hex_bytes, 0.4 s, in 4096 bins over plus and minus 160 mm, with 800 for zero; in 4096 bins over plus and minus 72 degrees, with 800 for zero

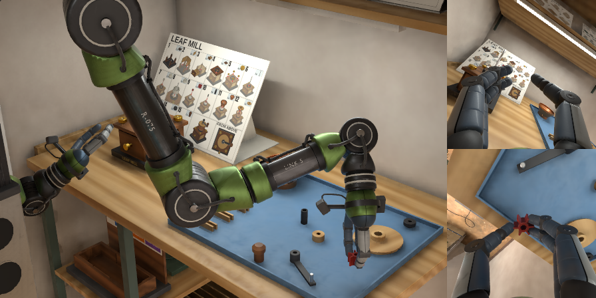R 246 802 1151, 0 100 2, -4 -2 100, 21, tips 0 -20 145, 12 18 146, -12 19 146. L -316 701 1562, 56 -37 74, 60 -44 -67, 30, tips 0 24 145, 12 -23 146, -12 -23 146. Base. Camera 880, -1 44 90, 100 3 0

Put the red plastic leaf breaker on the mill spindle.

83F8AC7E77F280370EF22800800800800800800800800800800800800800800800C38800800800800800800800800800800800800
